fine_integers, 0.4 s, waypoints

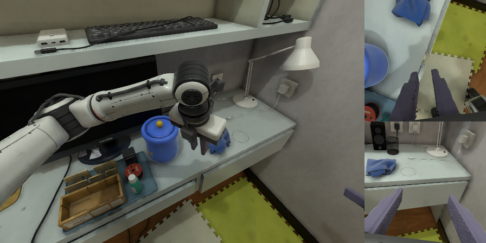R 419 -392 225, 84 34 -42, 38 -93 0, 81. L 448 39 231, 24 -8 -97, -34 -94 0, 24. Base. Head 14 42. Camera 151 20 607, 72 18 -67, 24 -97 0
41852,-39215,22500,-24405,-4758,-15599,8086,44832,3908,23128,30277,-5349,3951,2365,0,0,0,2442,7334

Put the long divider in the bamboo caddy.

41847,-39196,22483,-24406,-4758,-15598,8086,44832,3908,23129,30277,-5350,3952,2365,217,-1,296,2448,7332
